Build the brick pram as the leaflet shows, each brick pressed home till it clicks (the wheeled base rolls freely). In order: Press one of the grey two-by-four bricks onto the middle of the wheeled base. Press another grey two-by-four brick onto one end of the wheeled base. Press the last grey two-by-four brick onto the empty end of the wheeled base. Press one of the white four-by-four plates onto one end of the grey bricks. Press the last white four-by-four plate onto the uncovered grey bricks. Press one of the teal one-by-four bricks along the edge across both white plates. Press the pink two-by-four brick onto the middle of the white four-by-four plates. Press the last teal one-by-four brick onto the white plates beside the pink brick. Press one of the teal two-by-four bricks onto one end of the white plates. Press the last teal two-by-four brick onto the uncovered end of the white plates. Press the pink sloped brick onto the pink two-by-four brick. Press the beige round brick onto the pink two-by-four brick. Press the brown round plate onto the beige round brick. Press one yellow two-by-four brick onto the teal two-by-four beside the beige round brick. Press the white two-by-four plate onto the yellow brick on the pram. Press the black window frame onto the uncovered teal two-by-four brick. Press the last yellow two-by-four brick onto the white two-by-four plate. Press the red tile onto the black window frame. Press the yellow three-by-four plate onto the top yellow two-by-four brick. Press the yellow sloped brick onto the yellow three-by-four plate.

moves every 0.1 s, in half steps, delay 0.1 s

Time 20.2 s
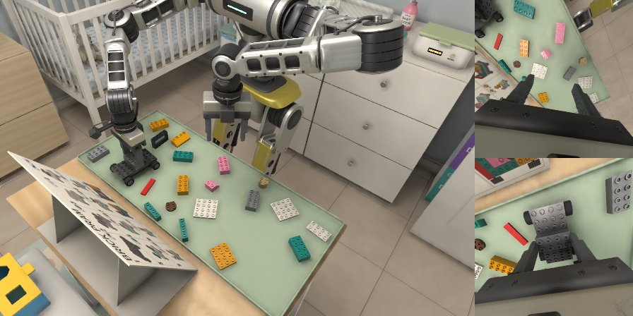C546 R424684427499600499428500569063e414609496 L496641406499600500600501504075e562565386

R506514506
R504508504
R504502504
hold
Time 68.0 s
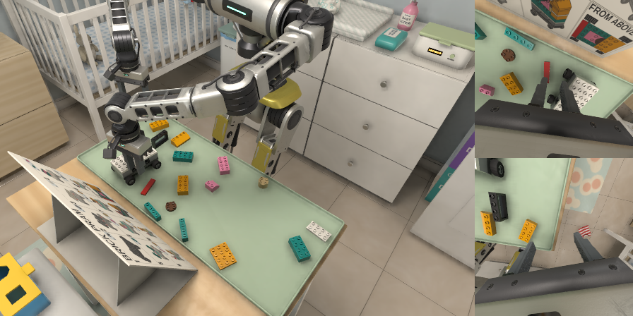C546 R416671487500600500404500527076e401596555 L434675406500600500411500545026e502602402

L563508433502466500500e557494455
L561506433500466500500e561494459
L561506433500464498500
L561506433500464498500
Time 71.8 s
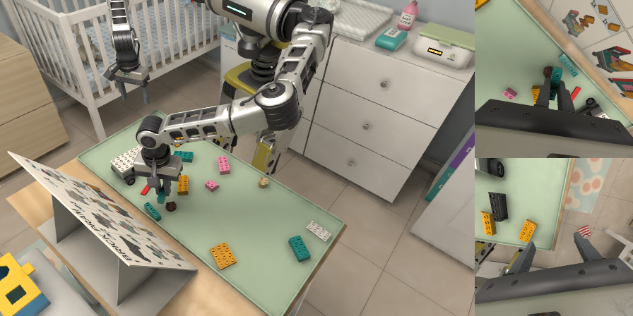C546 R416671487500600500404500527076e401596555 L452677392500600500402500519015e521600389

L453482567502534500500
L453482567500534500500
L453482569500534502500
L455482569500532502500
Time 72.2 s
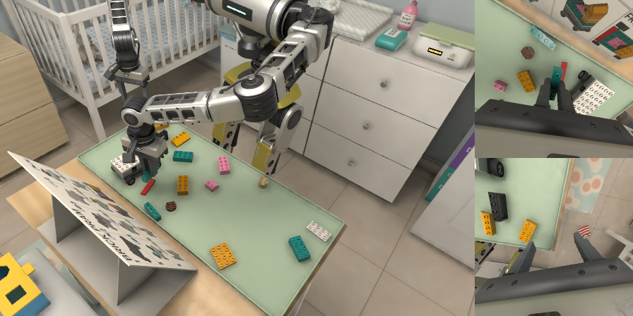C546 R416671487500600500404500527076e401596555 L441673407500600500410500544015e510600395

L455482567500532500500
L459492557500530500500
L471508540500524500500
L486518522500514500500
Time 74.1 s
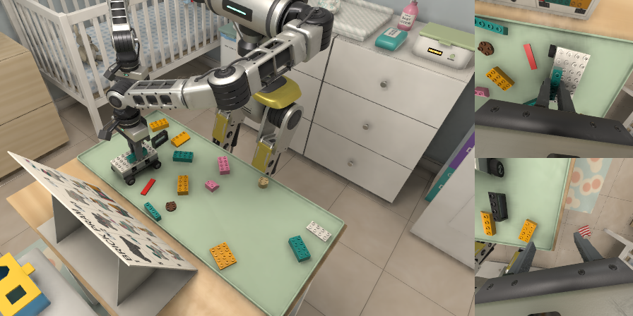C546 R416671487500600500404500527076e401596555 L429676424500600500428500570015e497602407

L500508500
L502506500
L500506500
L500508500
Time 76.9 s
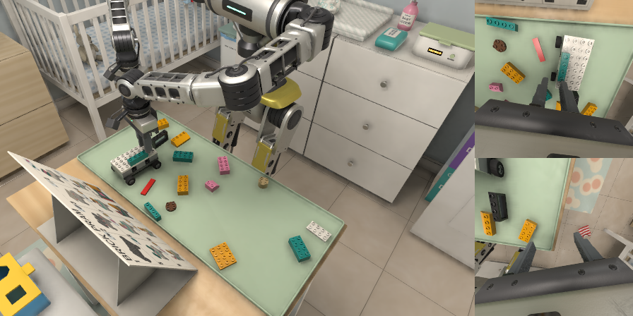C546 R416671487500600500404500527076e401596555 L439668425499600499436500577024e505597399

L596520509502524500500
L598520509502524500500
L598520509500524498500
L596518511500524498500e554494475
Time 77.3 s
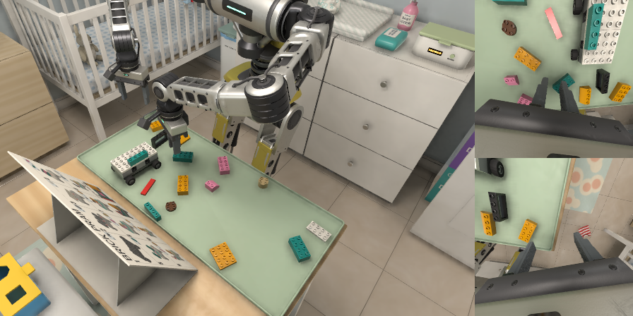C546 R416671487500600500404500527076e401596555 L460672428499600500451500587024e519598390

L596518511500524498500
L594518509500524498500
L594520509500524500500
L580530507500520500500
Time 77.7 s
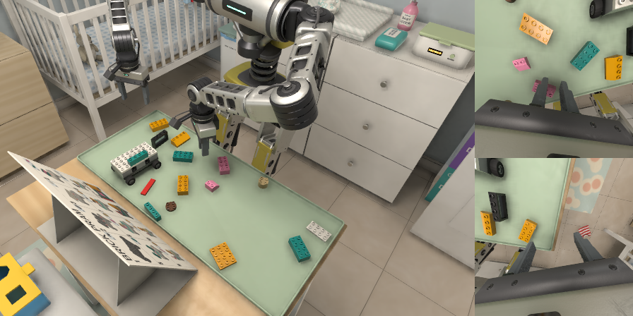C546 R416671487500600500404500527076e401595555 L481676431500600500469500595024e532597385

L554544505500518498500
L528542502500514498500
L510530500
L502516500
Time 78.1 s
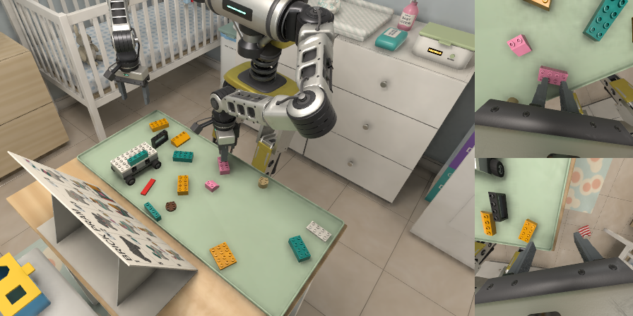C546 R416671487500600500404500527076e401595555 L494684432500600500482500598024e540601384

hold
hold
L500500500500500500540
L500500500500500500540
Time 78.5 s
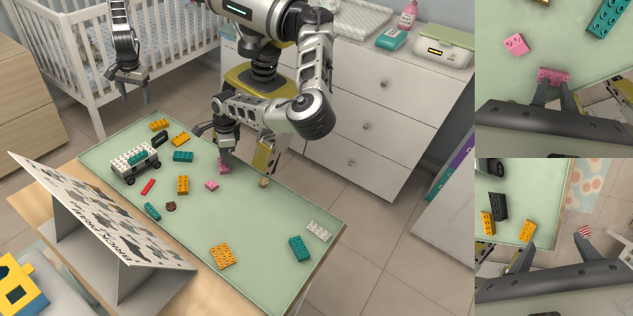C546 R416671487500600500404500527076e401595554 L495686432500600500482500598024e540602384

L500500500500500500535
hold
hold
L498512498
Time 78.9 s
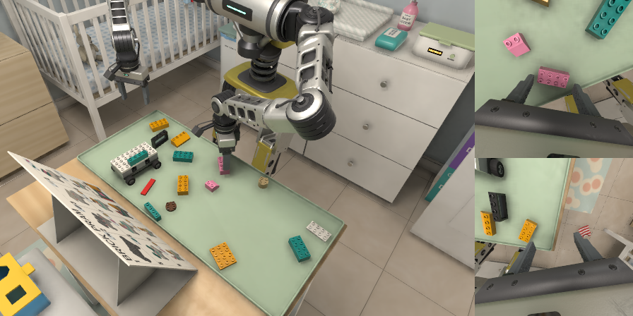C546 R416671487500600500404500527076e401595554 L495686432500600500483500598076e540602384

L498532496
L500536498
L500526500
L500514500
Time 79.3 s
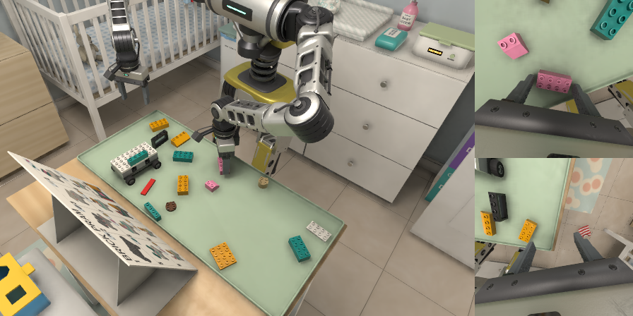C546 R416671487500600500404500527076e401595554 L494691432500600500482500598076e539605385

hold
hold
L500500500500500500477
hold
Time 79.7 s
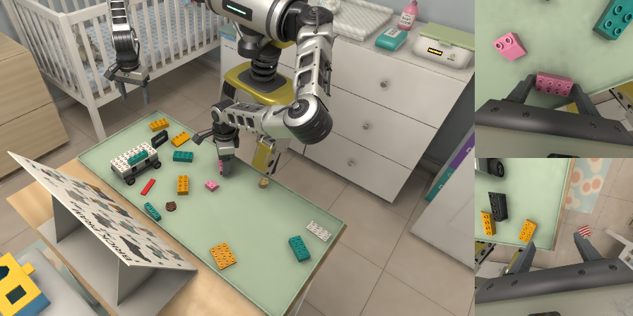C546 R416671487500600500404500527076e401595554 L494693432500600500482500598076e539607385

hold
hold
hold
L496484500500506500500e494482496
L490458500500512500500
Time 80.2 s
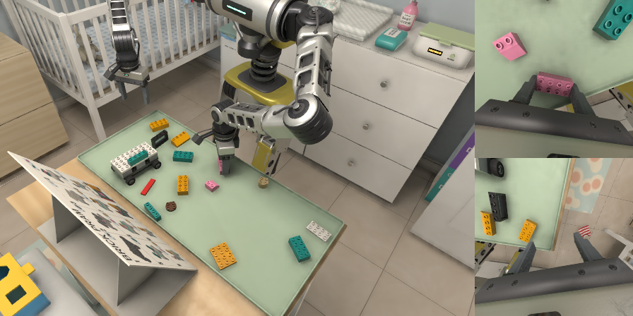C546 R416671487500600500404500527076e401595554 L494693432500600500483500599063e539607385

L466448499500520500500
L434452499500530500500
L412460499500534500500
L404468497500534500500
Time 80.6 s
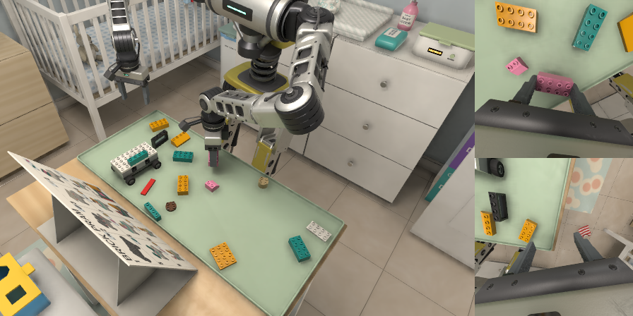C546 R416671487500600500404500527076e401595554 L484682431500600500502500600063e533599385

L404472497500534500500
L404472499500534500500
L404470499500534502500
L404470499500534502500
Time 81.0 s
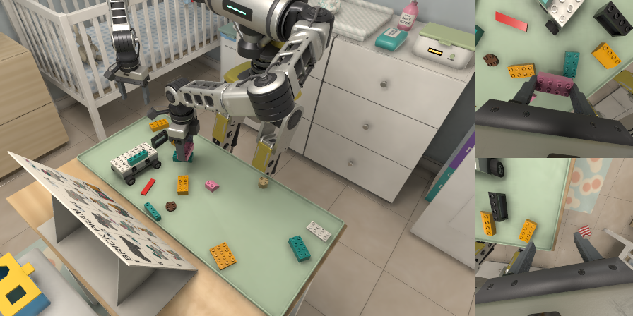C546 R416671487500600500404500527076e401595554 L462676430500600500528500596063e519596390

L404470497500534500500
L404472497500536500500
L404472497500536502500
L404472497500534502500
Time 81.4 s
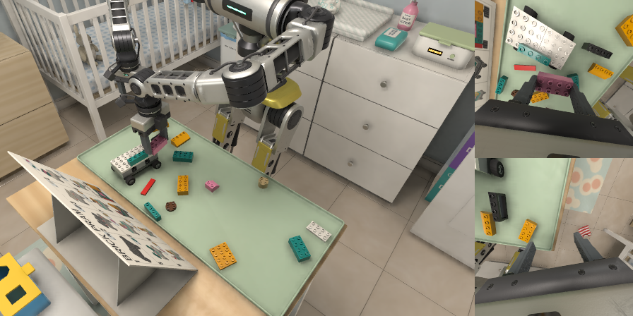C546 R416671487500600500404500527076e401595554 L441669429500600500552500585063e505594398

L420482499500530502500
L444502499498524500500
L468514498498514500500
L488518498500506502500
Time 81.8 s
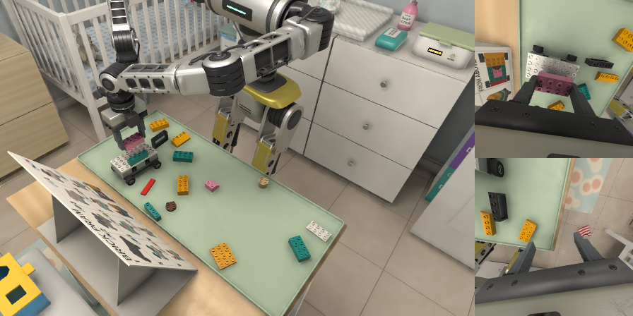C546 R416671487500600500404500527076e401595554 L425667428501600500569500573063e494595410

L498516498
L500514498
L500510498
L500506500
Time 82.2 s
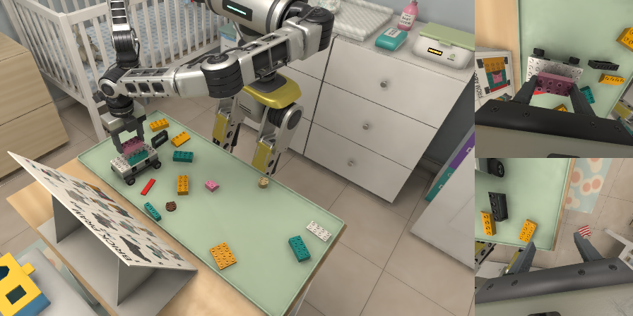C546 R416671487500600500404500527076e401595554 L425670428500600500570500572063e493597411

hold
L500502500
hold
hold
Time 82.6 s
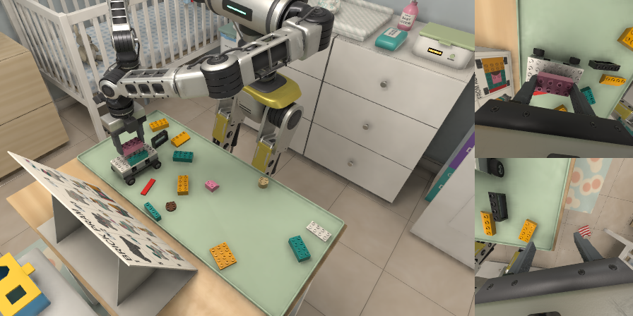C546 R416671487500600500404500527076e401595555 L425671428500600500570500572063e493598411

hold
L500506500
L500514500
L500520500
L500520500
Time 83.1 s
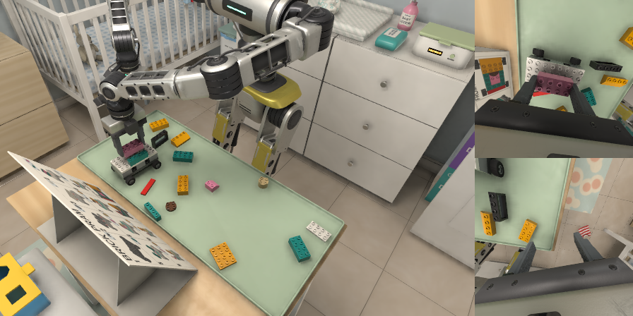C546 R416671487500600500404500527076e401595555 L425673428500600500570500572063e493599412

L500516500
L500512498
L502510498
L502508498
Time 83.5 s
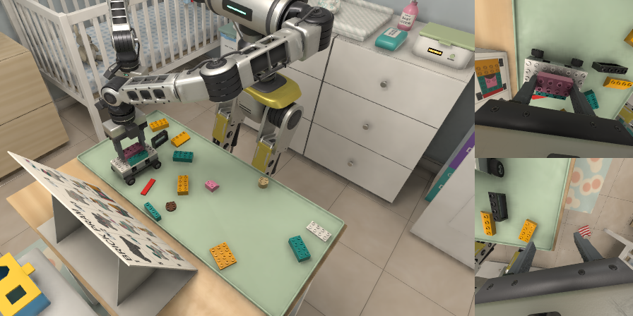C546 R416671487500600500404500527076e401595555 L425676428500600500570500572063e492601412

L502506498
L500508500
L500512500
L500516500
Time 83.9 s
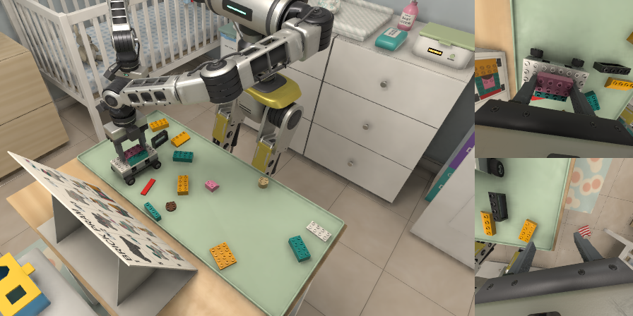C546 R416671487500600500404500527076e401595555 L425678428500600500570500572063e492602413

L500524500
L502530502
L502532502500500498500
hold
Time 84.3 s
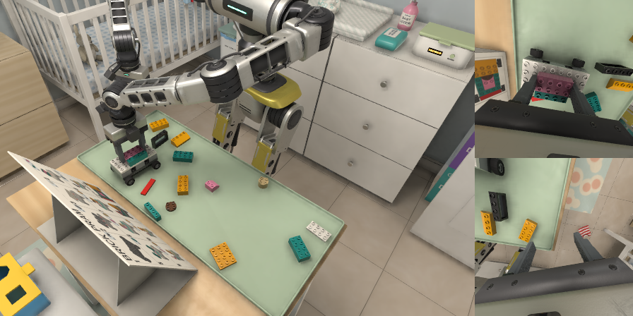C546 R416671487499600500404499527076e401595554 L424679427499600500569501572063e492603413

L504522504
L504512504
L502506502
L502502502
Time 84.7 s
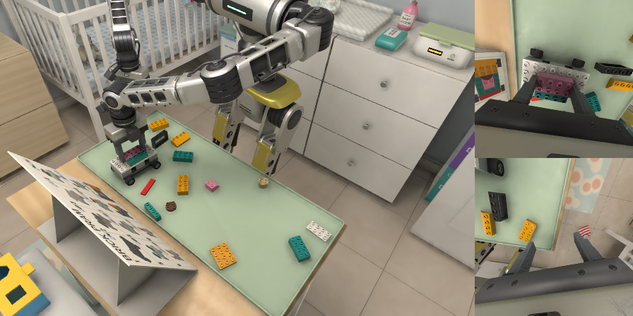C546 R416671487500600500404500527076e401596554 L425679428499600500569501572063e492602413

hold
hold
hold
L500502500500500498510
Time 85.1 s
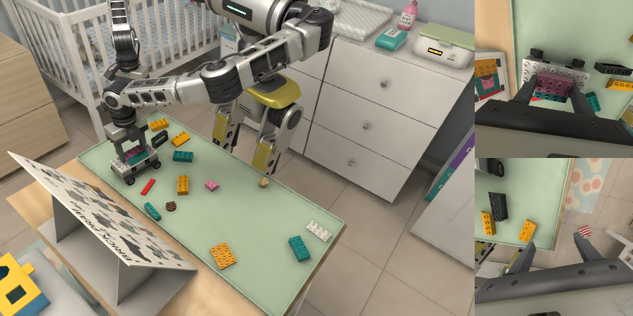C546 R416671487500600500404500527076e401596555 L425679428499600500569501572063e492602413

L500502500500500498509
hold
hold
L500494500
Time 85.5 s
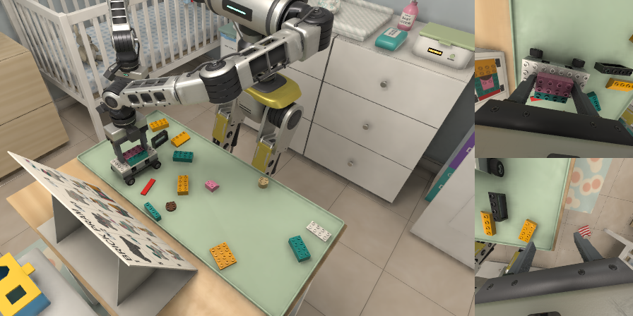C546 R416671487500600500404500527076e401595555 L425679428500600500569500572072e492603413

L500474500500502500500
L502454498500508500500
L504452492500520500500
L508464484502530500500
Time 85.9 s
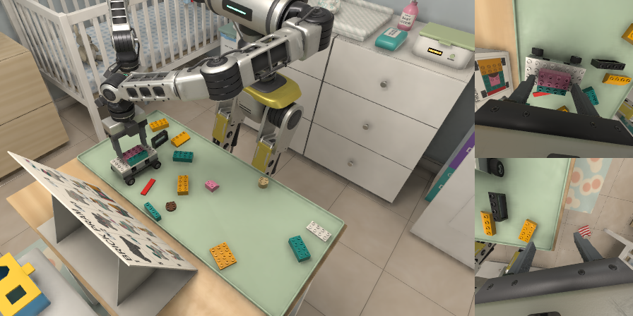C546 R416671487500600500404500527076e401595555 L425672427500600500573500568072e493599412

L512482472502534500500
L515498466500536500500
L517506464500536500500
L519510462500536500500
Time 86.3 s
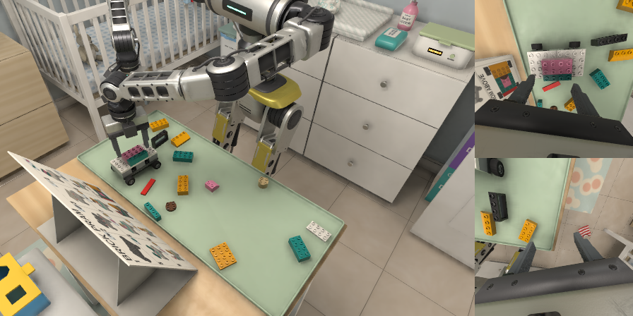C546 R416671487500600500404500527076e401595555 L428669421500600500588500547072e496597407

L519510462500534500500
L517510462500534500500
L517510464500534500500
L517510464498534500500
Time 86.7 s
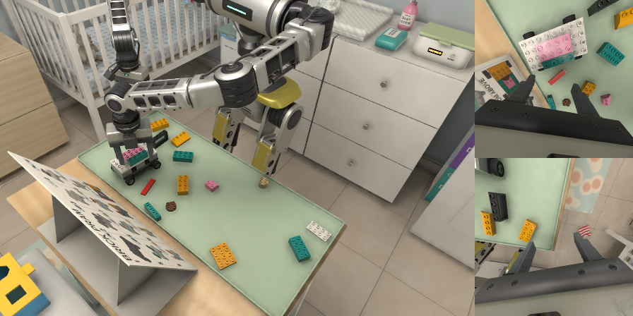C546 R416671487500600500404500527076e401595555 L432671413500600500598500521072e501597402

L517510462498536500500
L517510464500536500500
L517510464500534500500
L517510464500534500500
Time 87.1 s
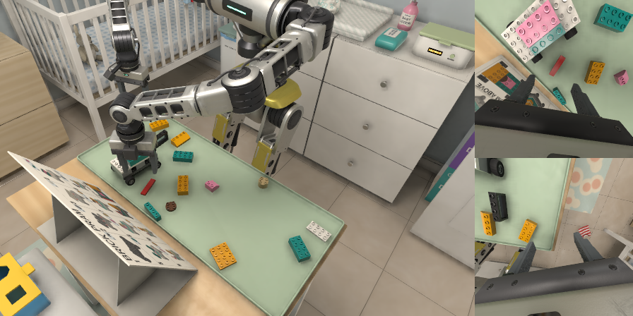C546 R416671487500600500404500527076e401595555 L436673405500600500600500494072e505598399

L517510462500536500500
L519510462500536500500
L517510464500534500500
L517510464500534500500
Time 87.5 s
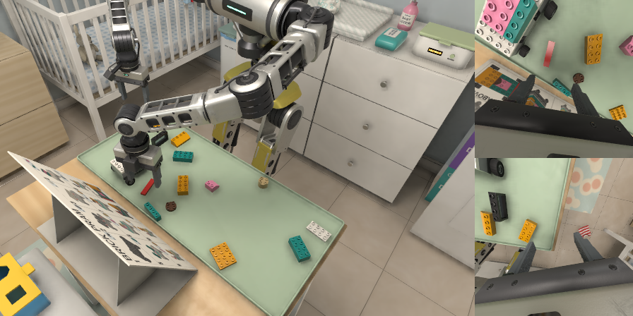C546 R416671487500600500404500527076e401595555 L440676397500600500595500467072e509599396

L517510464500536500500
L517512464500536500500
L514520468500534500500
L512526474500534498500
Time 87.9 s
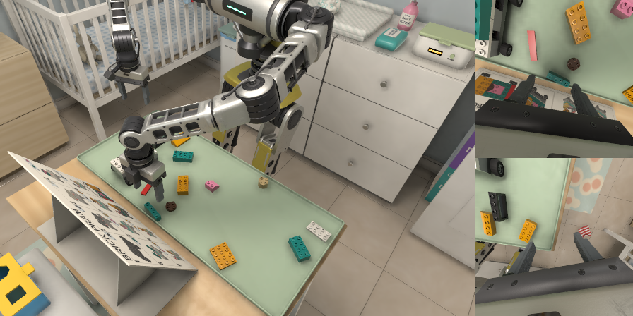C546 R416671487500600500404500527076e401595555 L444678389499600500582501443072e512600394

L508528482500530500500
L502528492500526500500
L502524498498516500500
L500516500498506500500
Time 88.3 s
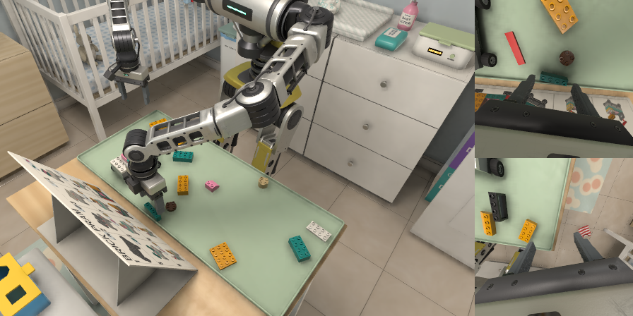C546 R416671487500600500404500527076e401595555 L446685386500600500568500427072e513604394

L500508500
hold
hold
L500520498500500500497
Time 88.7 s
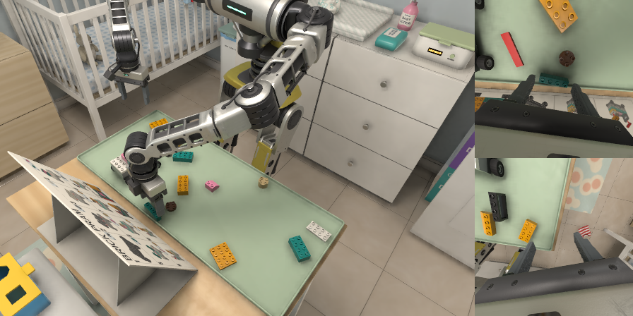C546 R416671487500600500404500527076e401595554 L446686386500600500567500426072e512605395

L500538496
L500536496
L498520498
L498508500
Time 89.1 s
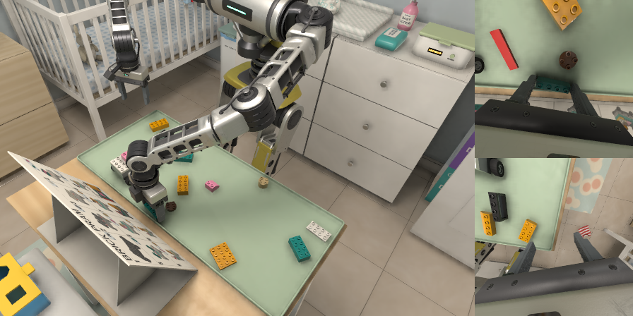C546 R416671487500600500404500527076e401595554 L446693385500600500567500426069e511609397

hold
hold
hold
L502500498500500500484
hold
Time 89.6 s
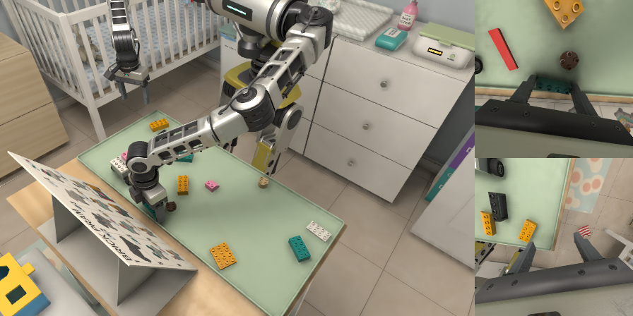C546 R416671487500600500404500527076e401595554 L446693385500600500567500426069e511609398

L500500500
hold
L500488502500498500500
L500468500500492500500
L496454504500484500500
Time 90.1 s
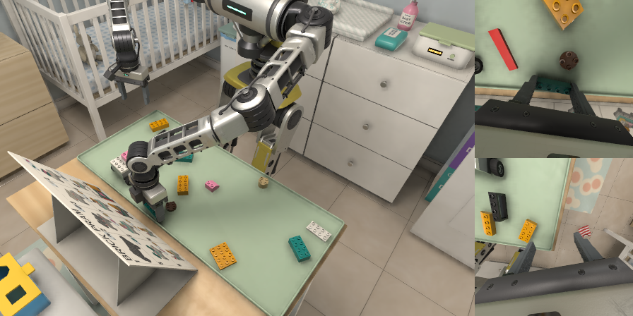C546 R416671487500600500404500527076e401595555 L446692385500600500568500426063e511609397

L492454514500474500500
L490460524500466500500
L484468532502464500500e488476502
L479476538502464500500
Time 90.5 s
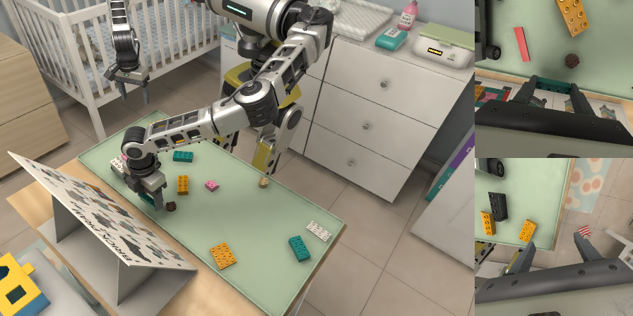C546 R416671487500600500404500527076e401595555 L444683388500600500580500440063e512603395

L479480542500466500500
L479482542500466500500
L477482542500464500500
L477480542500464500500
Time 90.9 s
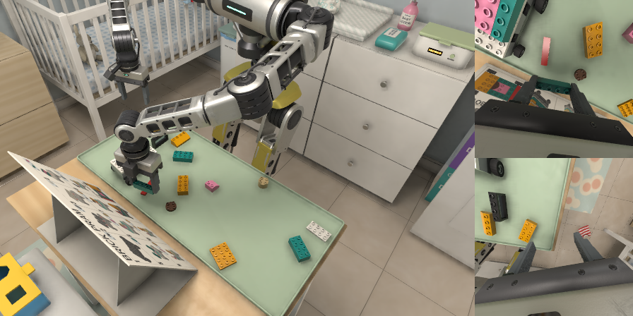C546 R416671487500600500404500527076e401596555 L439678397500600500593500464063e508600397

L479480542500464500500
L479482542500464500500
L479482542500466500500
L479480542500466500500
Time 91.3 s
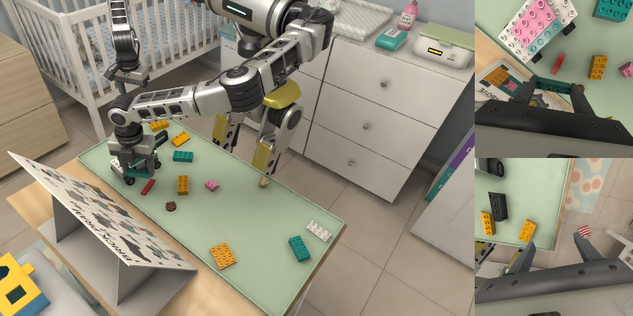C546 R416671487500600500404500527076e401596555 L434673406500600500600500491063e503598400

L479480540500464500500
L479482540502464500500
L477482542502464500500
L477480542500466500500
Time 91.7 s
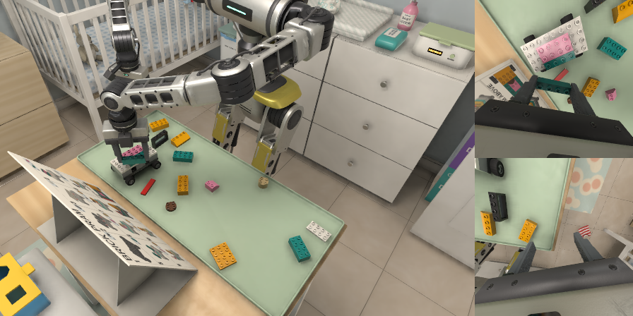C546 R416671487500600500404500527076e401596555 L429669415500600500598500519063e498596404

L479480542498466500500
L479482540500464500500
L479482540500464500500
L479488542500464500500
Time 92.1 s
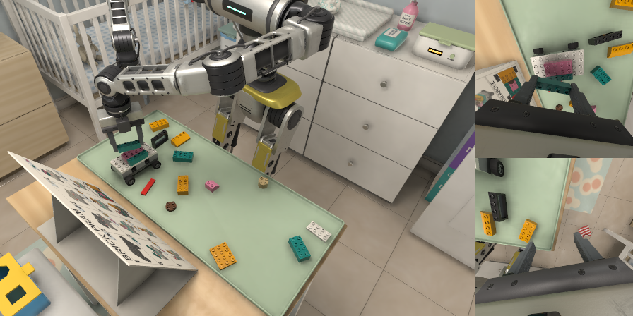C546 R416671487500600500404500527076e401596555 L424665424500600500590500545063e493594410

L479498542500466502500
L484510532500470502500
L492522516500474500500
L498526506500484500500
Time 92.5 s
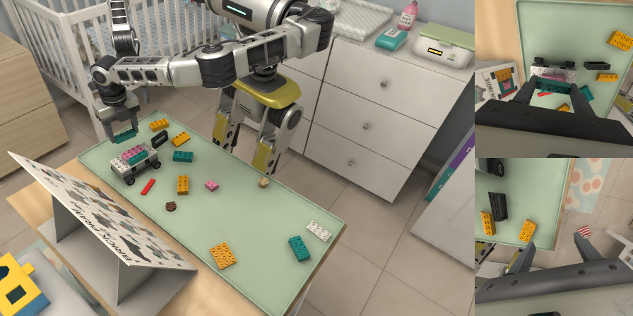C546 R416671487500600500404500527076e401596555 L420664432500600500575500566063e489595416

L500522500500494500500
L500516500
L498512500
L498510500
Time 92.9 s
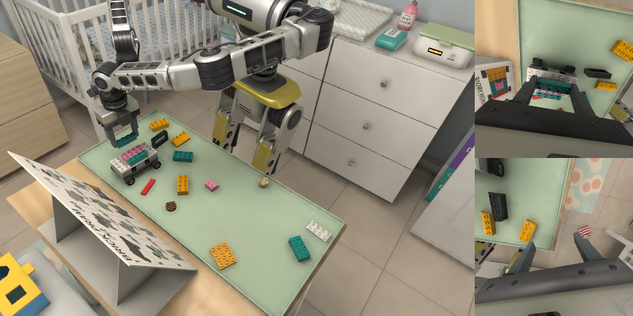C546 R416671487500600500404500527076e401596555 L420669433500600500570500572063e488597418

L500506500
L502504498
hold
hold
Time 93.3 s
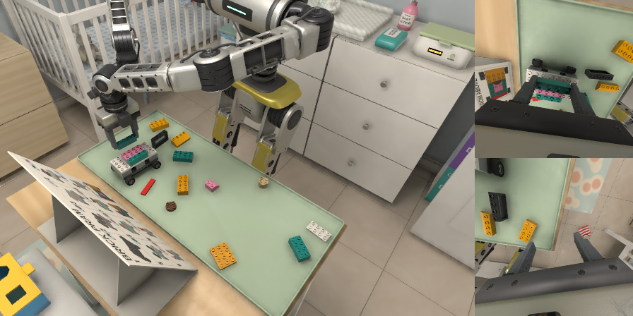C546 R416671487500600500404500527076e401596555 L419671433500600500570500572063e488598418

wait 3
L500508500
L500516500500498500500
L500520500
L498520500
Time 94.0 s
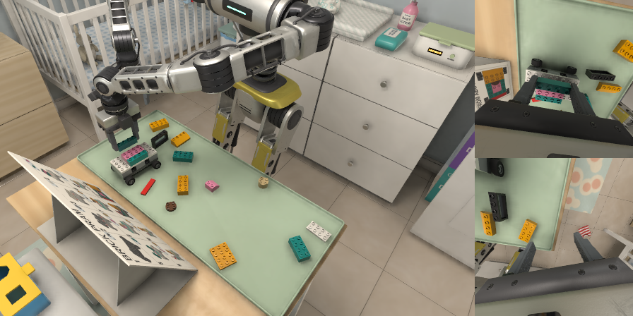C546 R416671487500600500404500527076e401596555 L420672433500600500570500572063e488599418

L500518500
L502514500
L502508498
L500506498
